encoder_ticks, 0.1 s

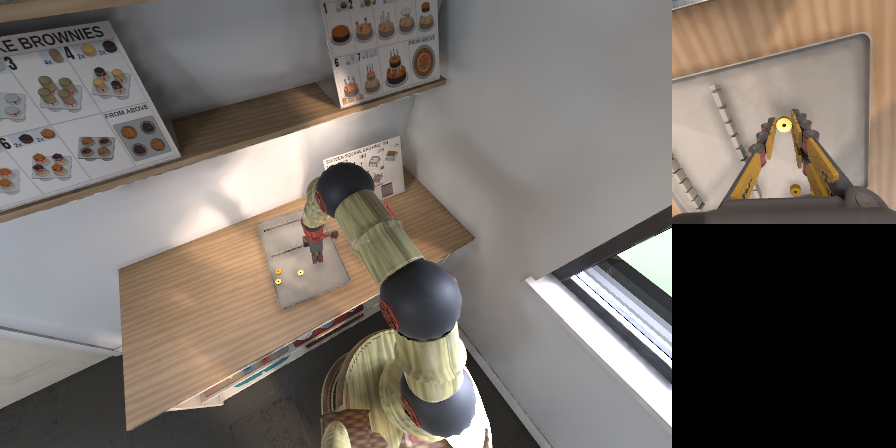R joints -22 35 41 79 1 24 -75, 560 222 871, 0 1 -100, -99 -12 0, 23. Torso joints 386. Base. Camera 52 189 1865, 56 -6 -83, -9 -100 0
1792,2449,2519,2943,2059,2322,1193,23,386,0,0,2048

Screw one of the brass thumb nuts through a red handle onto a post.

1793,2401,2510,2972,2058,2352,1188,14,386,0,0,2048
